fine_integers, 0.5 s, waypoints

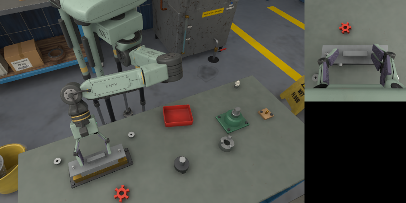R 558 -444 965, 54 -21 -82, -36 -93 0, 90. Base. Camera 958 -509 1670, -48 43 -77, 68 73 -2
55755,-44395,96452,28454,-5339,9009,9013,0,0,0

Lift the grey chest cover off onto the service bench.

55775,-44385,96253,28459,-5345,8987,5810,1,-4,0
